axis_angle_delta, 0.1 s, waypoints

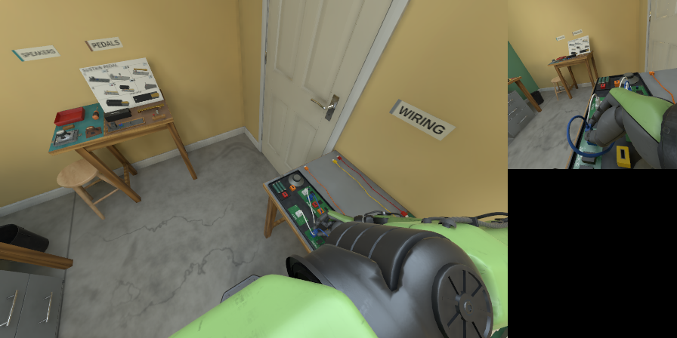R 194 -372 54, 3 73 -68, 100 -7 -3, 3, tips 14 35 125, 16 61 127, 7 45 62, -10 43 56. Base. Head -29 52. Camera 116 -37 737, 55 -30 -78, -48 -88 0

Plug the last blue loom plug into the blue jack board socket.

position: 0.0 0.0 -0.2; rotation: 0.25 0.30 -0.92 0.5; gripper: 0.0; thumb: 0.2 1.3 -0.4; index: 0.2 -1.5 -0.5; middle: 0.0 0.0 0.0; ring: 0.0 -0.1 0.1
base: 0.0 0.0 0.0
head: 0.5 -0.1
